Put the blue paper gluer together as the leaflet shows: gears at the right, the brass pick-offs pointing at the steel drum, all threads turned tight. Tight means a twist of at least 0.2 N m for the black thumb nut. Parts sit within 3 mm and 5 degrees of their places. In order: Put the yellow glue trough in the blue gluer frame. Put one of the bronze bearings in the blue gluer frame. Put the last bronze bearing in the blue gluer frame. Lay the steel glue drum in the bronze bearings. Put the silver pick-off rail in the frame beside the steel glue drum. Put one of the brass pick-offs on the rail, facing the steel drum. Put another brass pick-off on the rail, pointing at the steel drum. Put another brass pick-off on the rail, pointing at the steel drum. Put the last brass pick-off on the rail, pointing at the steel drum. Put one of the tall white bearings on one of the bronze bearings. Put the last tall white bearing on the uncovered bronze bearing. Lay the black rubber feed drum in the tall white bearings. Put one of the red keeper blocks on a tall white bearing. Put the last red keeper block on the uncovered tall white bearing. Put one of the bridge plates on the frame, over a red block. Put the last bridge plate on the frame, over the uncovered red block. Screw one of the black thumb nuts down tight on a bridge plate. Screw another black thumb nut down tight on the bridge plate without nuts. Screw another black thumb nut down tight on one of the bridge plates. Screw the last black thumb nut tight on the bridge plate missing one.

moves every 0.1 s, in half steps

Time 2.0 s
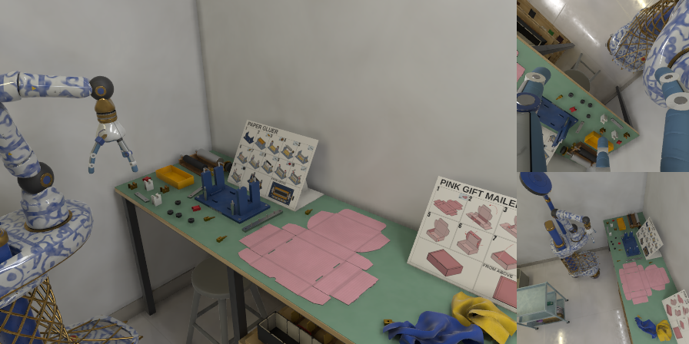C525 R377643582501600500416500554142t500418647i571541647m429541647e298575563

hold
B502499500
B509497500
B518495500
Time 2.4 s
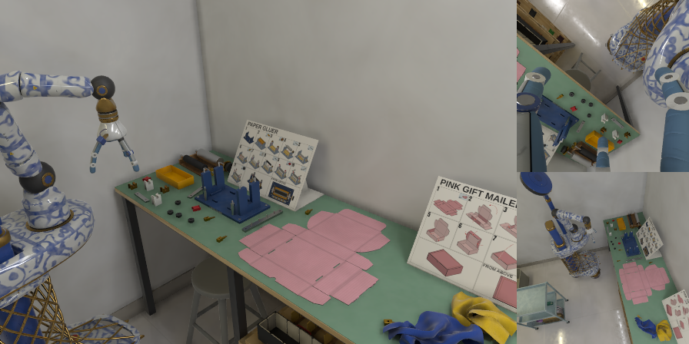C525 R379643584501600500416501554142t500418647i571541647m429541647e300575564

B526493500
B533491500
B539489500
B544487500
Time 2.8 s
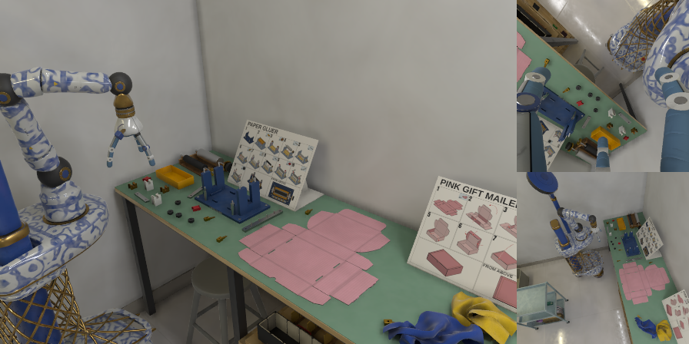C525 R391643595501600500416501554142t500418647i571541647m429541647e310575574

B547486500
B548486500
B547487500
B544488500
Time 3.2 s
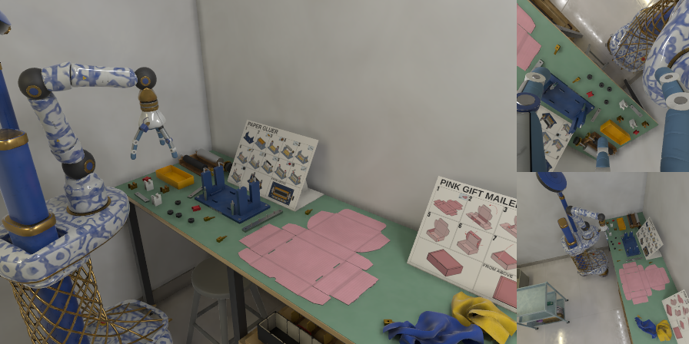C525 R407643609500600500416500554142t500418647i571541647m429541647e326575588

B540489500
B535490500
B527492500
B519494500
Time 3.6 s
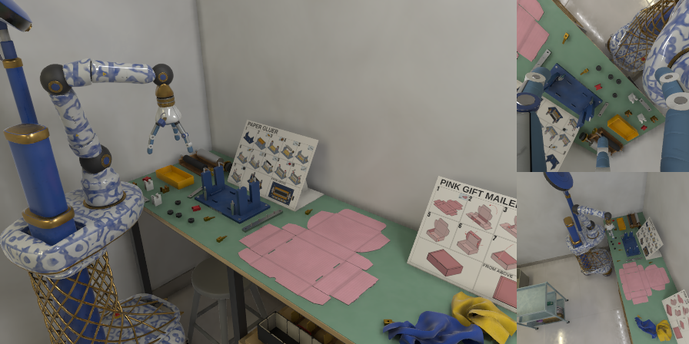C525 R417643618500600500416500554142t500418647i571541647m429541647e337575598

B510497500
hold
hold
hold
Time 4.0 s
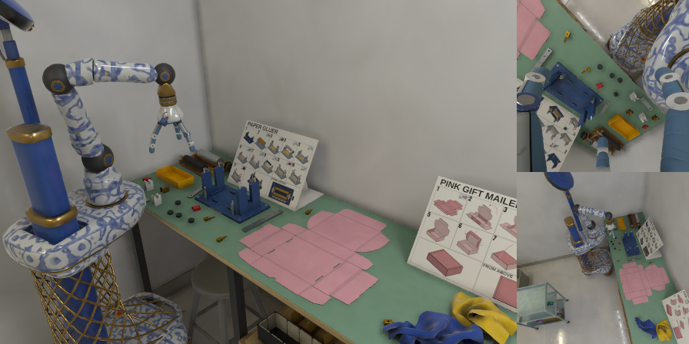C525 R418643619501600500416500554142t500418647i571541647m429541647e339575600

hold
hold
hold
R500500503
R505500511498504499500
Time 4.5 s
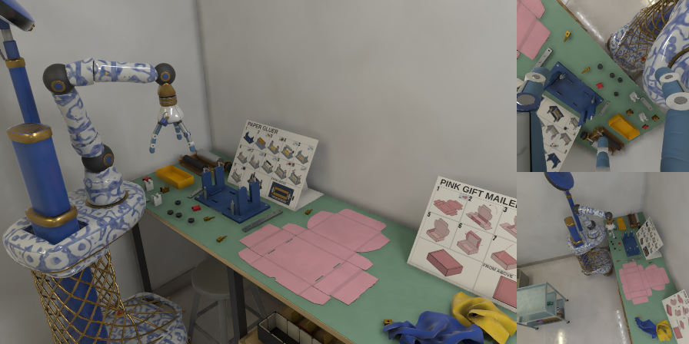C525 R418643619501600500416500554142t500418647i571541647m429541647e340575600

R511498523498512496500
R518500540495520494500
R524502556494526491500
R528506574495532489500
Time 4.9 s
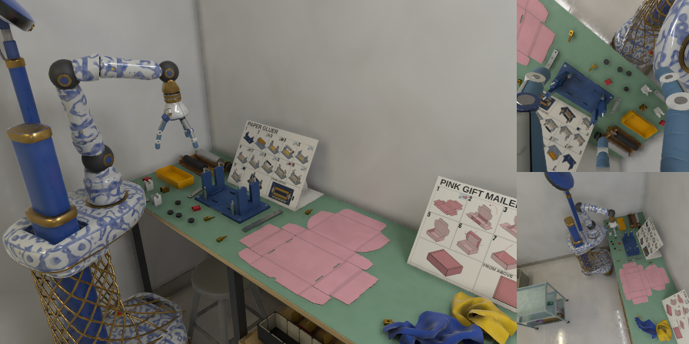C525 R422643627505600496424506565142t500418647i571541647m429541647e342573606

R529510590497538488500
R527520606496544485500
R524532621500548483500
R519544632504550484500
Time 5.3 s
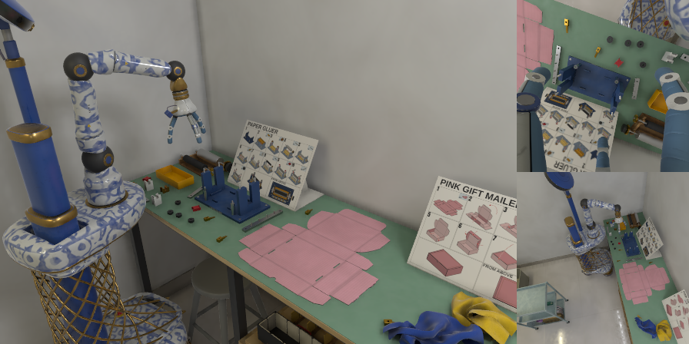C525 R429649652514599490453515587142t500418647i571541647m429541647e348571621

R509556642508552486500
R497572648509554487500
R483586648513556489500e533516591
R469598643516558492500e533522588
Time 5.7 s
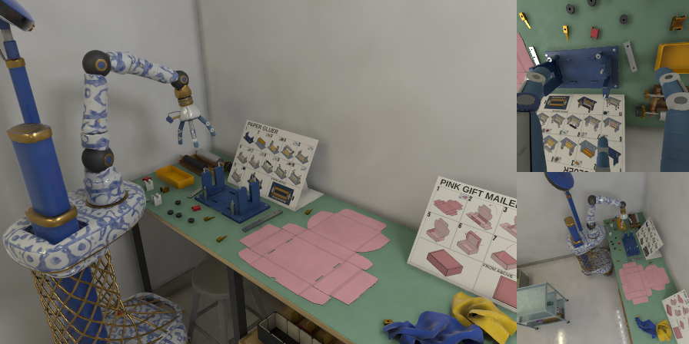C525 R428665684518598490494512599142t500418647i571541647m429541647e356573642

R456606633518558496500e531526587
R442612626519556501500e528532584
R432614611519556504500e527536576
R427610595517554507500e524538569
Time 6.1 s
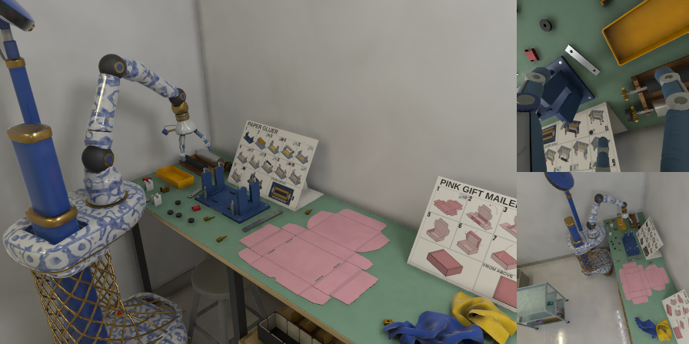C525 R417686707514599494531502595142t500418647i571541647m429541647e363580661

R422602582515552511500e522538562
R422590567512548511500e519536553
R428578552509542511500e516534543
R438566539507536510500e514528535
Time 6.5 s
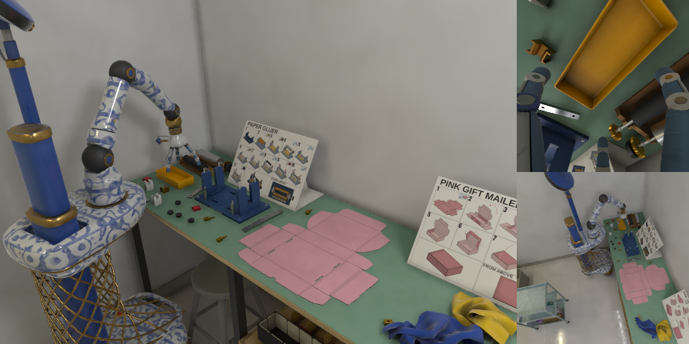C525 R399708723504600498565499576142t500418647i571541647m429541647e366589673

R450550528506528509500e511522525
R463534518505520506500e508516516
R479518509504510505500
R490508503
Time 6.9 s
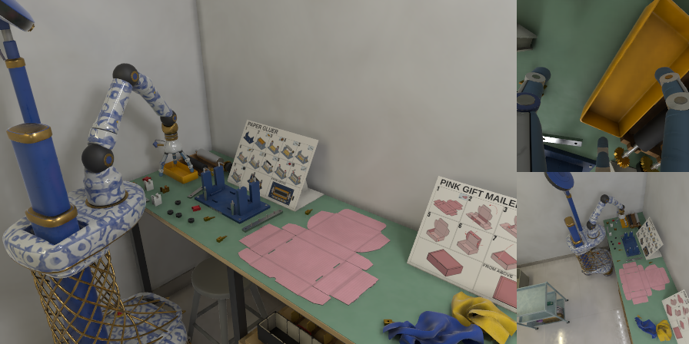C525 R392715727500600500574500567142t500418647i571541647m429541647e368593678

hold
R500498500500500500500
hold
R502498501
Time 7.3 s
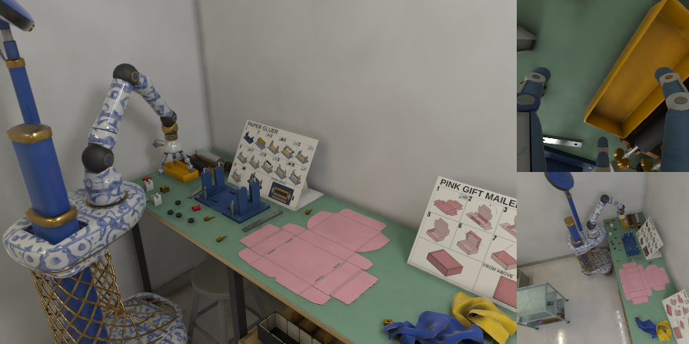C525 R392715727500600500574500567142t500418647i571541647m429541647e368593678

R503494510
R505488521
R507482545
R511482564501500498500
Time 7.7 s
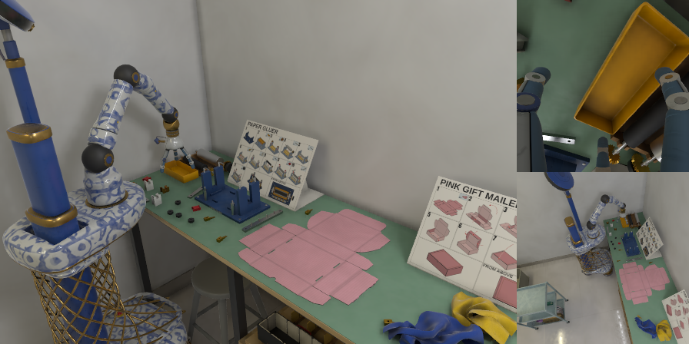C525 R393712734500600500574500567142t500418647i571541647m429541647e368594679

R511494564
R508508550
R503516530
R502518511
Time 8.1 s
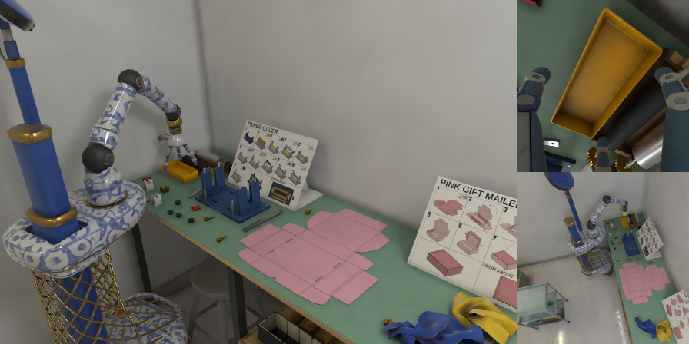C525 R395714743500600500574500567142t500418647i571541647m429541647e369600685

R500512503
hold
hold
hold
R504504498500502500500
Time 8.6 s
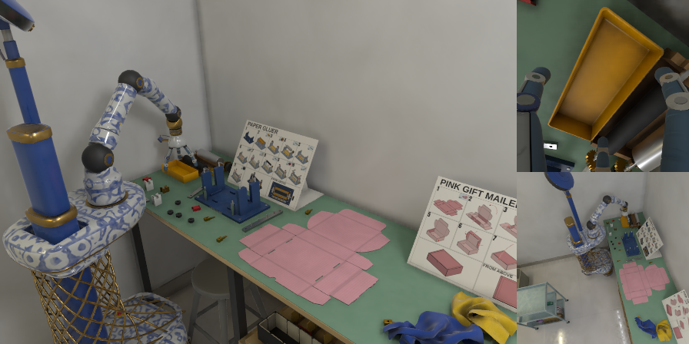C525 R395715743500600500574500567142t500418647i571541647m429541647e369601686

R507508497
R506516499
R503524500
R500528500
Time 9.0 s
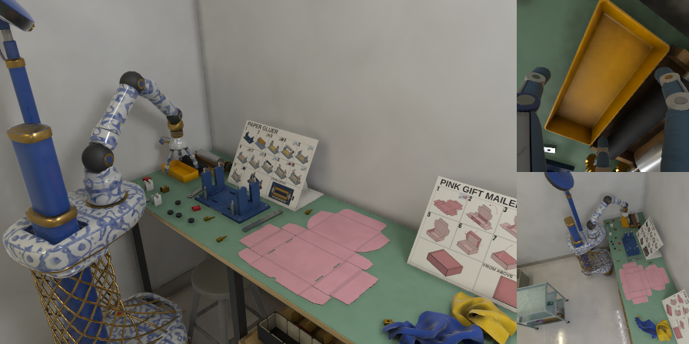C525 R396718743500600500575500566142t500418647i571541647m429541647e370603687

R498526499
R498520499
R500512500
hold
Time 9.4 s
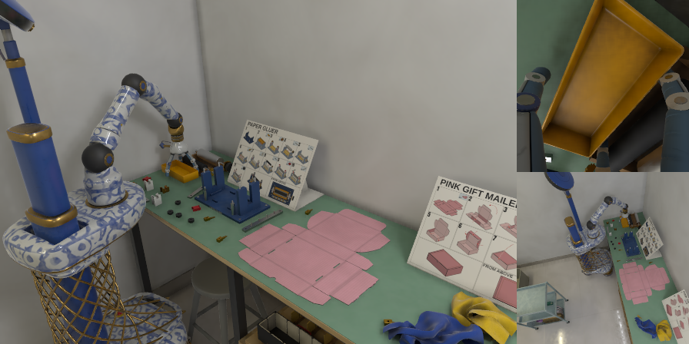C525 R396723743500600500575500566142t500418647i571541647m429541647e371605689

hold
R501500498
hold
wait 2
Rt500497498i500500499m500500499
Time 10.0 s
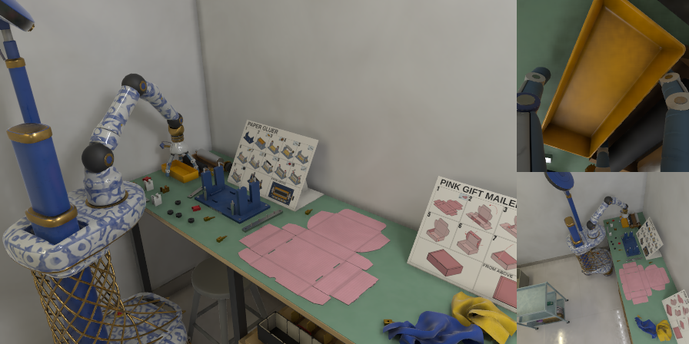C525 R396723743500600500575500566142t500418647i571541647m429541647e371605689

hold
Rt500498499i499500500m501500500
Rt500501500i498499500m502499500
Ri497498500m503498500
hold
Rt500502500i497498500m503498500
Ri496498501m504498501
Rt500502501i496497501m504497501
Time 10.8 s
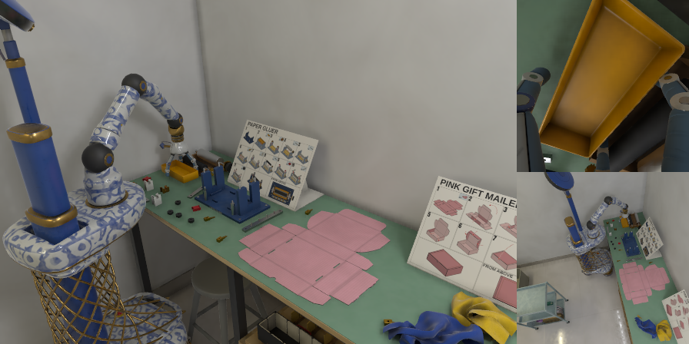C525 R396723743500600500575500566139t500419645i565538647m435538647e371605689

Rt500503501i496497501m504497501
Ri496498500m504498500
Ri497498500m503498500
Rt500502500i497498500m503498500
Rt500502500i497498500m503498500
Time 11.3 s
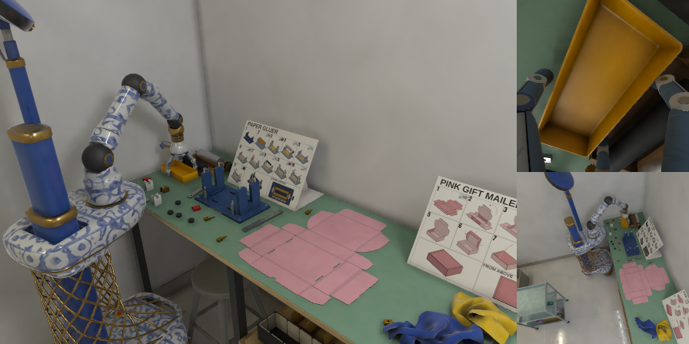C525 R396723743500600500575500566129t500422646i560535647m440535647e371605689

Rt500503500i497498500m504498500
Rt500504501i497498500
Rt500504501i497498500m503498500
Rt500504501i497498500m503498500
Rt500503500
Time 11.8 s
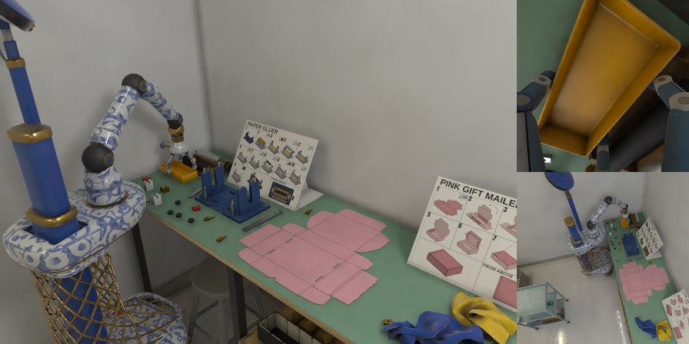C525 R396723743500600500575500566119t500428647i556533647m444533647e371605689

hold
Ri498499500m502499500
Rt500502500i497498500m503498500
Rt500503500
Rt500504500i497498500m502497500
Rt500505500
Rt500507501i498497500m501496500
hold
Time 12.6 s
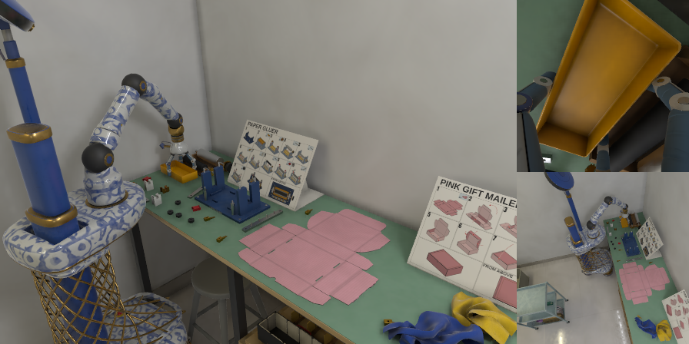C525 R396723743500600500575500566116t500429646i554532646m445532646e371605689

R500490500
R500478500
R502460497
R506440492
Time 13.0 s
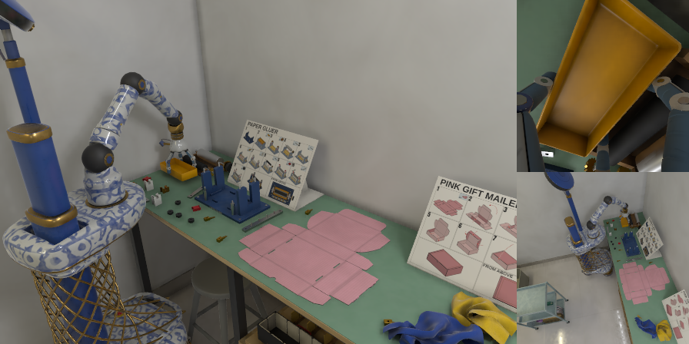C525 R396718743500600500575500566116t500430646i554532646m445532646e370602687

R520424475t500508500i501499500m500500501
R541420453t500509501
R558420433t500511502i502498501m500499501
R570420420499500502500t500514502i502495501m500496500
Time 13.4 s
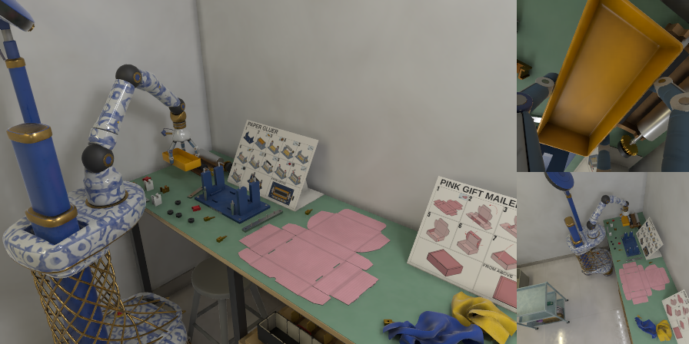C525 R402704736501600501575499566116t500432646i555534646m445534647e371592676

R576422412t500514502i501493501m500493499
R578424408499498502500i499491500m499492499
R579434407
R583450405
